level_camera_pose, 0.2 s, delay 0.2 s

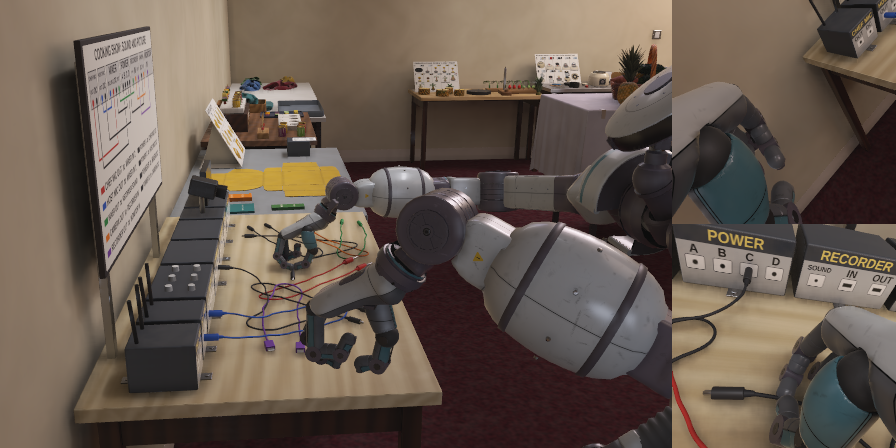R -118 703 1798, -7 94 -33, -98 1 22, 0, tips 25 49 133, 30 64 135, 9 56 78. L 14 470 835, 0 100 0, 96 0 -29, 6, tips 24 -39 133, 26 -77 135, 9 -54 93. Base. Camera 702, 0 30 95, 100 0 0
R471676699493594467402501522000t500500500i500500500m500500500 L504618459500600500596500471006t500500500i500500500m500500500 B500500500

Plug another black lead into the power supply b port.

R470676702488594469407500537000t500509496i499491494 Lt499501500
